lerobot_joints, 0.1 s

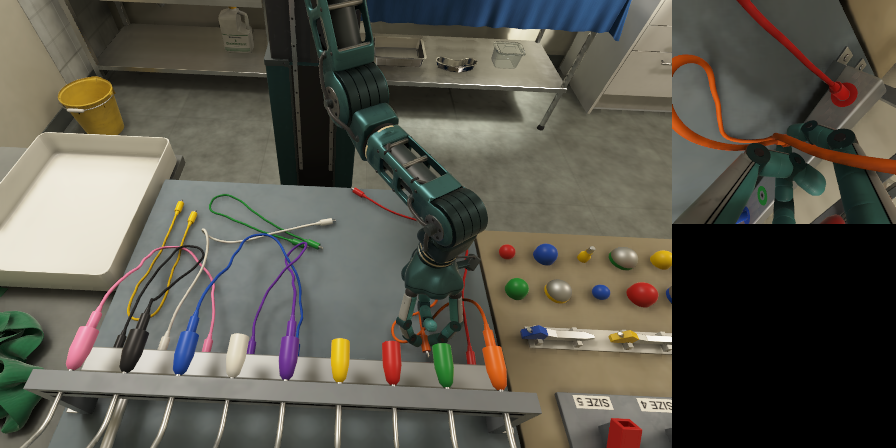R joints -31 25 67 3 -97 30, 532 226 907, 57 0 -82, 82 1 57, 22, tips 0 30 106, 11 6 149, -13 7 150. Torso joints 824. Base. Camera 780 67 1526, -61 0 -79, -3 100 3
{"j1.pos": -30.6, "j2.pos": 25.3, "j3.pos": 66.5, "j4.pos": 2.8, "j5.pos": -96.5, "j6.pos": 30.4, "grip.pos": 15, "thumb_x.pos": 0.0, "thumb_y.pos": 30.0, "thumb_z.pos": 106.0, "index_x.pos": 11.1, "index_y.pos": 6.4, "index_z.pos": 148.9, "middle_x.pos": -13.0, "middle_y.pos": 7.5, "middle_z.pos": 150.3, "t1.pos": 824.1, "forward.pos": 0.0, "left.pos": 0.0, "turn_left.pos": 0.0}

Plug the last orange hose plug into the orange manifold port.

{"j1.pos": -30.5, "j2.pos": 26.6, "j3.pos": 64.0, "j4.pos": 3.1, "j5.pos": -95.7, "j6.pos": 30.8, "grip.pos": 5, "thumb_x.pos": 0.0, "thumb_y.pos": 29.9, "thumb_z.pos": 106.1, "index_x.pos": -8.7, "index_y.pos": -4.9, "index_z.pos": 134.0, "middle_x.pos": 4.9, "middle_y.pos": -2.4, "middle_z.pos": 139.7, "t1.pos": 824.1, "forward.pos": 0.0, "left.pos": 0.0, "turn_left.pos": 0.0}
